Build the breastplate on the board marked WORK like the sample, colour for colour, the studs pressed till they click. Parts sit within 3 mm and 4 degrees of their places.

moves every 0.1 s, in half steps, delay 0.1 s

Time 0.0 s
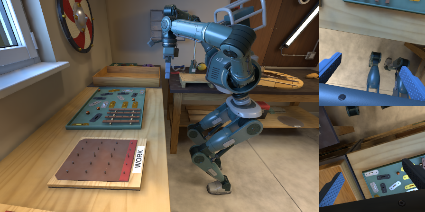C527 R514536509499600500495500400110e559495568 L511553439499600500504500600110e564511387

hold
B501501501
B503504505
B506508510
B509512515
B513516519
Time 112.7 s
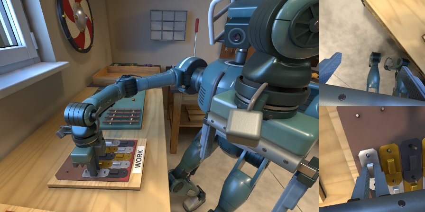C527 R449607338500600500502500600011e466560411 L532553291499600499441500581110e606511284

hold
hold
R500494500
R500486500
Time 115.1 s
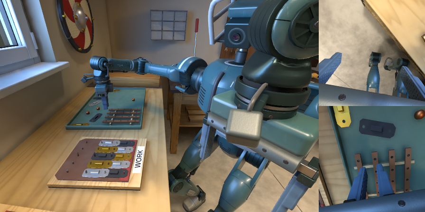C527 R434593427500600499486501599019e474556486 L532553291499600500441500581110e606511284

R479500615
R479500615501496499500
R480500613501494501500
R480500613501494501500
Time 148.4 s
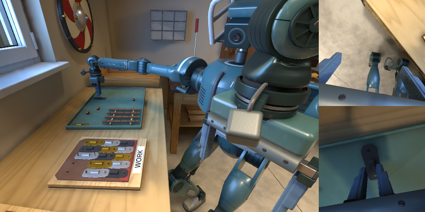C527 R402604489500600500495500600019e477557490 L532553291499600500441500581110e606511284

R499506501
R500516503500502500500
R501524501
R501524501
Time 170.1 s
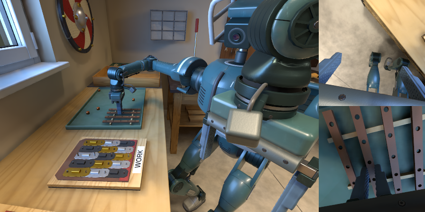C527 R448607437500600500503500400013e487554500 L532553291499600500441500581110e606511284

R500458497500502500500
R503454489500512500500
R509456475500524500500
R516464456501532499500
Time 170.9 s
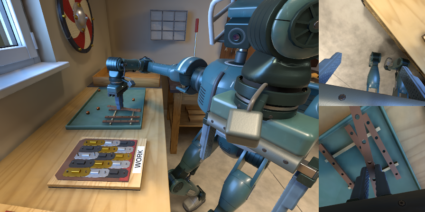C527 R453593421500600500466500406013e477556490 L532553291499600499441500581110e606511284

R523496429500540500500
R523498429500540500500
R524500431500540500500
R524500431500540500500
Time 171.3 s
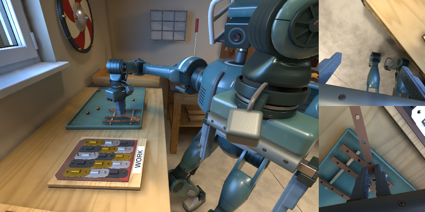C527 R458593406500600500441500419013e469557477 L532553291499600499441500581110e606510284

R524500431500540500500
R523500429500540500500
R523500429500542500500
R524500431500540500500
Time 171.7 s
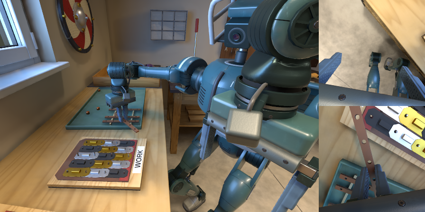C527 R463593391500600501420501440013e463558463 L532553291499600499441500581110e606511284

R524502431500540500500e483484435
R524504431499540501500e487476436
R524504431499540501500e490482434
R524508431500540500500
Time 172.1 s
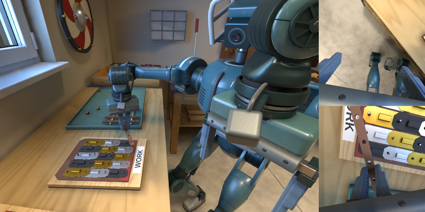C527 R468593378500600500407500463013e460556452 L532553291499600499441500581110e606511284

R523512432500540500500
R520520438500538500500
R518528448500534500500
R513530465499528499500
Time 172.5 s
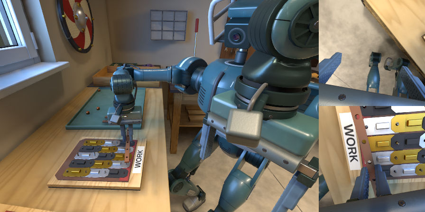C527 R472597364500600501400500490013e460555438 L532553291499600499441500581110e606511284

R507526482499520501500
R503516494499510501500
hold
hold
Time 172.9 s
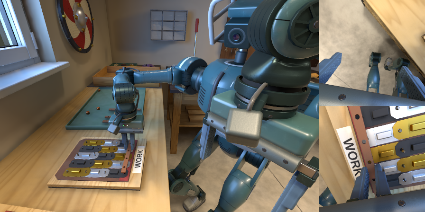C527 R474601360500600500400500502013e460558433 L532553291499600499441500581110e606511284

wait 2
R497502500
R496504499
R497506500
R499506499500502500500
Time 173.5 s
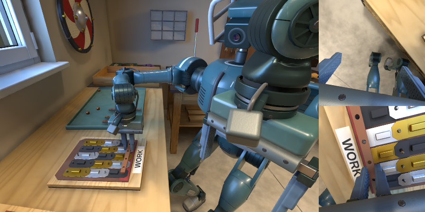C527 R473602360500600500400500502013e460558433 L532553291499600499441500581110e606511284

R500512500
R500516500
R500520500
R500518500
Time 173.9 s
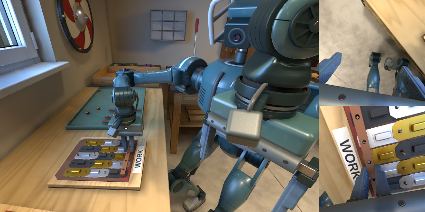C527 R473605360500600500400500503013e460560434 L532553291499600500441500581110e606511284

R500514500
R500508500
hold
hold
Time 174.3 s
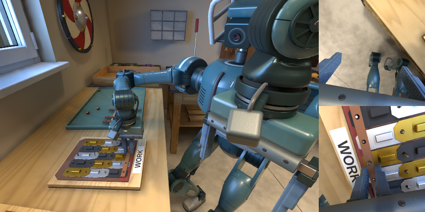C527 R473607360500600499400500503013e460561434 L532553291499600499441500581110e606511284

hold
R500502500503500500510
hold
hold
R500500500500500500500
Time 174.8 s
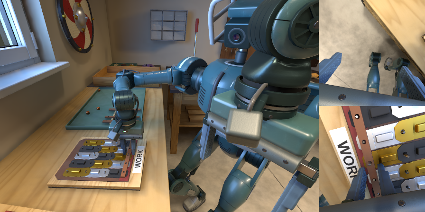C527 R473607360500600500400500503023e460561433 L532553291499600500441500581110e606511284

R500496500
R500486500
R500474500
R500464500
R499460507500506500513
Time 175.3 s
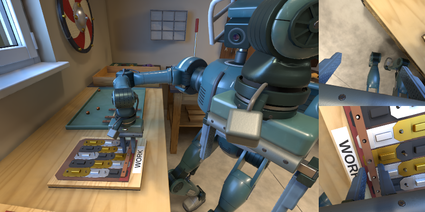C527 R473604360500600500400500503023e460559433 L532553291499600500441500581110e606511284

R494460517500516500500
R491468531500526500500
R490476547500534500500
R487484558500538500500
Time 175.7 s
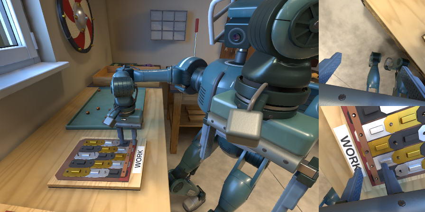C527 R472596365500600500401500517036e460556439 L532553291499600500441500581110e606511284

R484490561501538499500
R486492559501536499500
R486494559500536500500
R486498562501538501500
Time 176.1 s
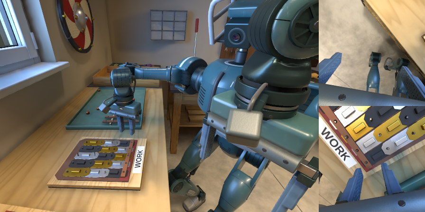C527 R469593378500600500410500543036e460555452 L532553291499600500441500581110e606511284

R486500562503538500500
R484500561501536499500
R484500561500536500500
R486500562500538500500
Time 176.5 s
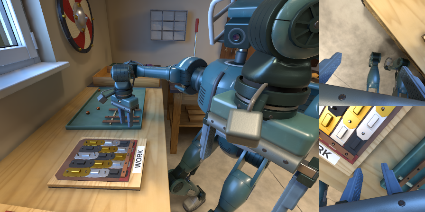C527 R466593391500600500424500566036e463555466 L532553291499600500441500581110e606511284

R487500561500538500500
R486500559501536499500
R486502559501536499500
R484504561501538501500
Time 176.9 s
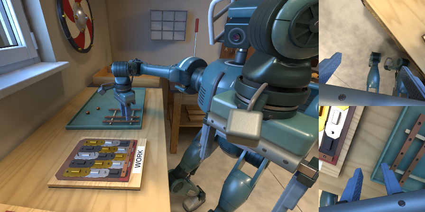C527 R463593402500600500442501582036e467555475 L532553291499600500441500581110e606511284

R484506561501536501500
R486508559500536500500
R486512559500536500500
R487518555500536500500
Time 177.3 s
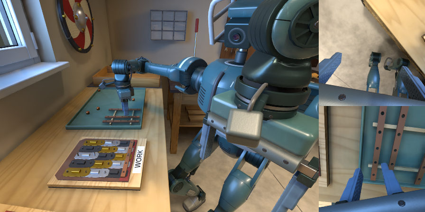C527 R460594415500600500467500594036e475555487 L532553291499600500441500581110e606511284

R489524548501534499500
R491528534501528499500
R496526518501520501500
R499518507501512501500
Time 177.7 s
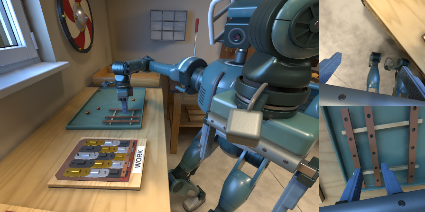C527 R458599425501600500490500600036e482555495 L532553291499600500441500581110e606511284

R500510503500506500500
hold
hold
hold
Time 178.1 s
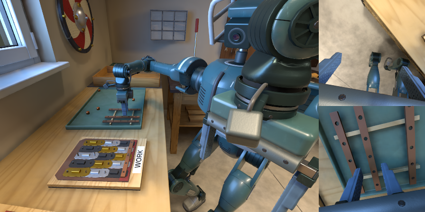C527 R457602426500600500496500600036e483555496 L532553291499600500441500581110e606511284

R499508499500500500487
R497516500
R499524501
R499528501
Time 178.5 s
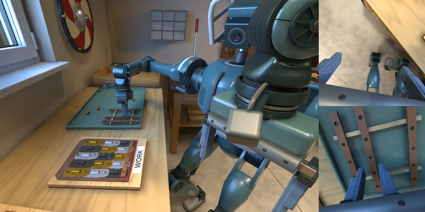C527 R457603426500600500496500600023e483555496 L532553291499600499441500581110e606511284

R500524500
R500514500500502500500
R501506501
R501504501
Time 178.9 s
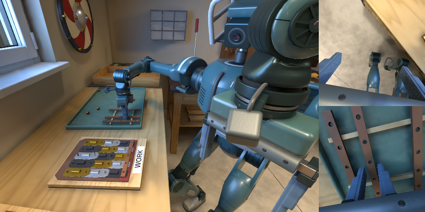C527 R457608426500600500497500600023e483556496 L532553291499600499441500581110e606511284

R500502500
hold
R500500500500500500477
hold
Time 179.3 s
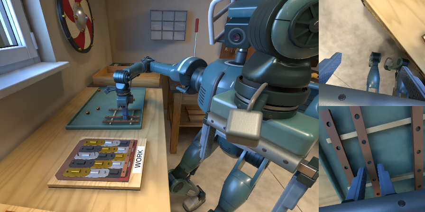C527 R457609426500600500497500600023e483556497 L532553291499600499441500581110e606511284

hold
hold
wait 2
R500490500
R500480500
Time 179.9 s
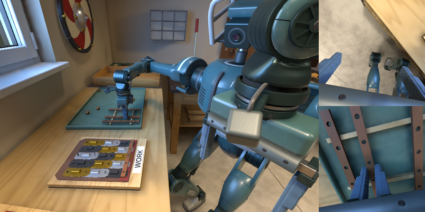C527 R457608426500600500497500600013e483556497 L532553291499600500441500581110e606511284

R500468500
R499462499500498500500
R499458490500488500500
R500460480500476500500
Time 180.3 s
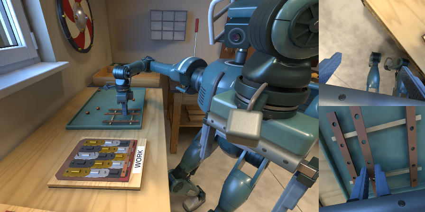C527 R457603426500600500497500600013e483555496 L532553291499600499441500581110e606511284

R500466463500468500500e469496469
R499474451500464500500e460496458
R500482443500462500500e458498452
R501488442500464500500e460500449
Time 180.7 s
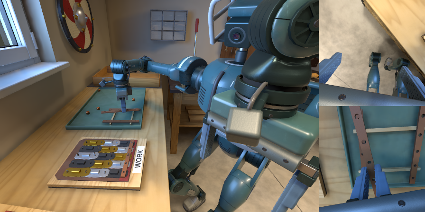C527 R457595419500600500476500597013e477554490 L532553291499600499441500581110e606510284

R501492439500464500500e462500445
R500494438500462500500e465500445
R500498438499462501500e469500443
R500498438499464501500
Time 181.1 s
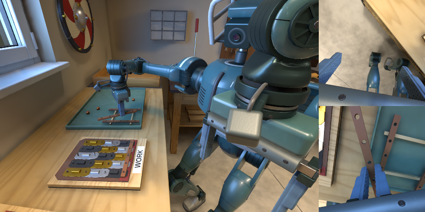C527 R457593407500600501450500587013e469554478 L532553291499600499441500581110e606511284

R500500438499464499500
R499500439499462499500
R500500441499462501500
R501500439499464501500
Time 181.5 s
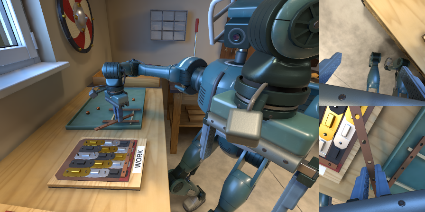C527 R457593393501600500429500570013e464555466 L532553291499600499441500581110e606511284

R501502439500464500500
R500504438500462500500
R500504438499462501500
R500506438499464501500
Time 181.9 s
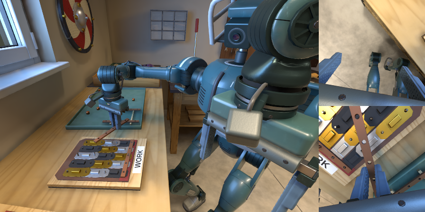C527 R457593379500600501411500545013e460555450 L532553291499600499441500581110e606511284

R501510439500464500500
R501514442499464499500
R500520449497464500500
R500526458499468501500
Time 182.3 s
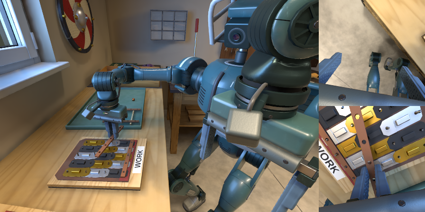C527 R458595367500600501403500523013e460556440 L532553291499600499441500581110e606511284

R500526472500476500500
R500522486500484500500
R500514494500492500500
hold
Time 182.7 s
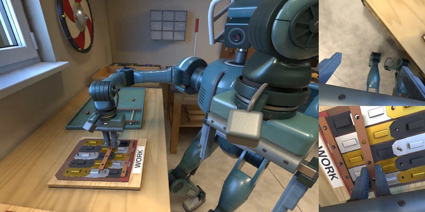C527 R458600361500600500400500504013e460558435 L532553291499600499441500581110e606511284

R500500500
hold
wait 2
R500504500
R500508500
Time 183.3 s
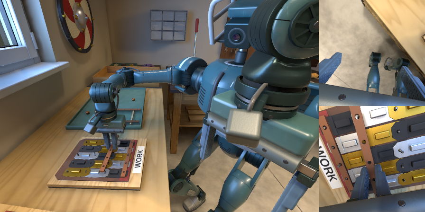C527 R458601361500600501400500503013e460558434 L532553291499600500441500581110e606511284

R500514500
R500518500
R501520501
R501518501
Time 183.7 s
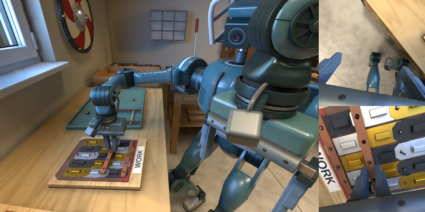C527 R458605361500600501400500503013e460560435 L532553291499600500441500581110e606511284

R500514500
R500508500
R500504500
hold
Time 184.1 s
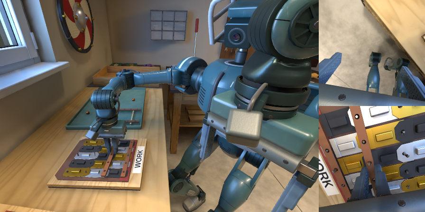C527 R458607361500600501400500503013e460561435 L532553291499600500441500581110e606511284

hold
hold
R500500500500498500510
hold
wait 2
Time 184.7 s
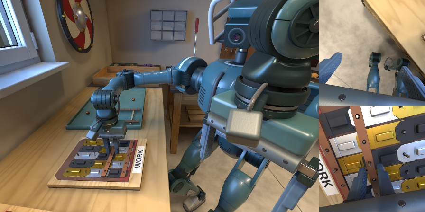C527 R458607361500600501400500502023e460561435 L532553291499600500441500581110e606511284

R500494500
R500486500
R499474499
R499464499
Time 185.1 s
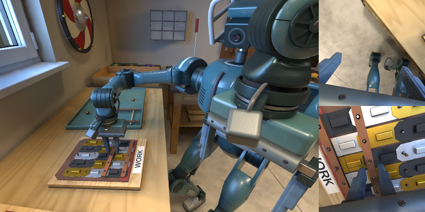C527 R458605361500600501400500502023e460560435 L532553291499600499441500581110e606511284

R501460504500506500513
R500464514500518500500
R500472525500528500500
R500480540500534500500
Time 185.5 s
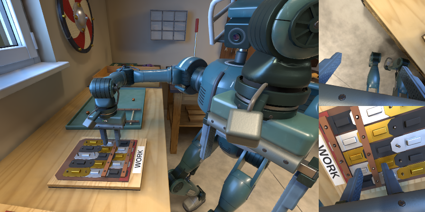C527 R458597363500600500401500511036e460557435 L532553291499600500441500581110e606511284

R500484548500536500500
R500488551500538500500
R500492551500538500500e501488552
R500494551501538499500e506492551
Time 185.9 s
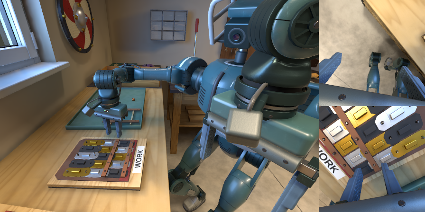C527 R458594374500600500408500540036e460555447 L532553291499600500441500581110e606511284

R500496551501536499500
R501498552501536499500
R500498551500536500500
R500500551500538500500
